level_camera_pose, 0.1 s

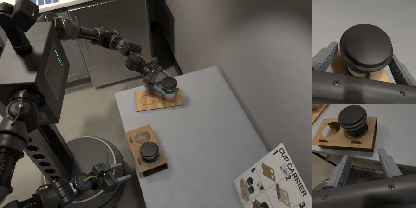R -211 1152 549, 64 58 51, 62 0 -78, 55. L -21 1190 1030, 77 53 -35, -42 0 -91, 97. Camera 2081, -5 79 61, 100 7 0
R447788387564558551562500422055 L495797508577553465458500409097

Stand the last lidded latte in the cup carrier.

L496798507577553465458500409097
